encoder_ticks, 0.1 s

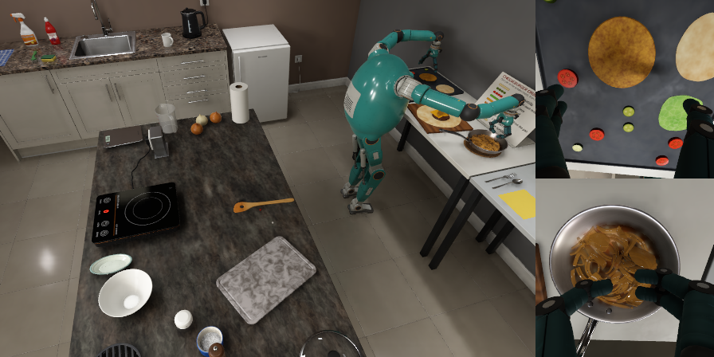R joints 68 68 -50 68 84 -94 93, 533 -437 956, 1 1 -100, 18 -98 -1, 25, tips 0 -22 129, 12 19 131, -12 20 130. L joints 78 68 -64 68 -89 91 -61, 544 413 975, 0 0 -100, 22 -98 0, 126, tips 0 84 140, 12 -82 141, -12 -83 142. Torso joints 485. Base. Camera -1049 -1829 2151, 11 71 -69, 99 -16 0
2826,2820,1476,2827,3009,978,3111,25,0,-22,129,12,19,131,-12,20,130,2941,2820,1320,2817,1039,3085,1356,126,0,84,140,12,-82,141,-12,-83,142,485,0,0,2048

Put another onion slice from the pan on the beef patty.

2843,2772,1476,2744,2980,982,3307,19,0,-19,129,12,17,131,-12,18,131,2941,2821,1320,2817,1039,3085,1356,126,0,84,140,12,-83,141,-12,-83,141,485,0,0,2048
